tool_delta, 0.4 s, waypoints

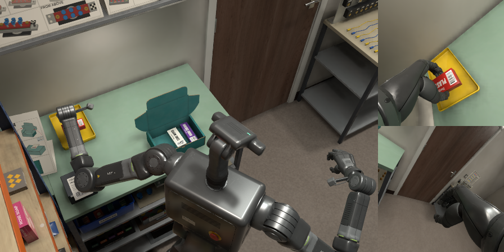R 617 1346 875, -4 91 42, -9 -42 90, 28, tips 15 26 124, 21 68 125, 4 68 125, -13 69 122, -28 71 109. L -513 1411 1115, 2 100 -3, 46 -3 -89, 44, tips 15 -17 124, 24 -76 125, 7 -76 125, -10 -41 57, -21 -41 52. Base. Camera 2360, 1 78 62, 100 -2 0

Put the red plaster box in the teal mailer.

R500500500t500500500i500500500m500500500r500499500l500501500 L538565471500499523486t501482497i499510498m500508498r499499499l500499498 B500500500
